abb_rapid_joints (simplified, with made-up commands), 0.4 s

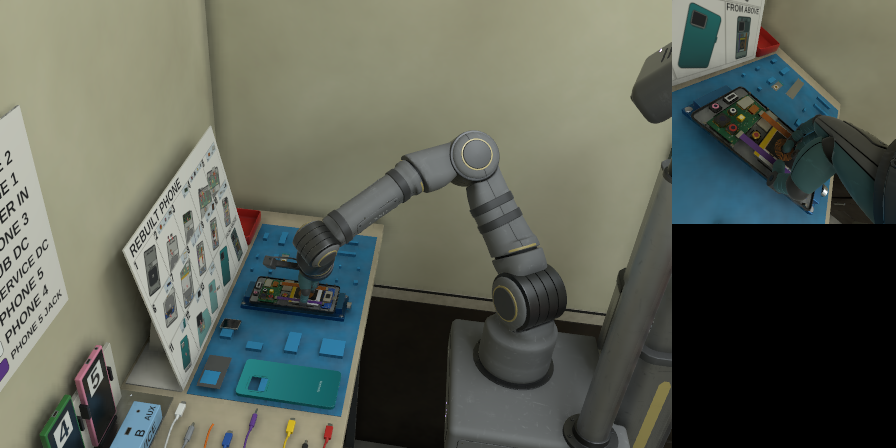R joints 55 42 77 110 109 -83 -40, 466 -40 28, 13 14 -98, -2 -99 -14, 5, tips 14 26 90, 15 51 88, 5 36 62. Torso joints 417. Base. Camera 265 979 928, 12 -81 -57, -99 -16 3
MoveAbsJ [55.0,41.7,76.7,110.0,109.2,-82.7,-40.0], v10, fine, tool0;
g_MoveTo 5.3;
Set_thumb [14.3,26.0,90.2];
Set_index [15.5,51.4,88.5];
Set_middle [5.2,36.4,62.2];
Set_torso [417.0];
Set_base [0.0,0.0,0.0];

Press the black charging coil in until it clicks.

MoveAbsJ [53.9,43.0,75.2,110.4,108.5,-81.5,-39.3], v20, fine, tool0;
g_MoveTo 6.0;
Set_thumb [14.4,25.4,90.1];
Set_index [13.6,54.3,94.1];
Set_middle [5.2,36.5,61.7];
Set_torso [415.5];
Set_base [0.0,0.1,0.0];
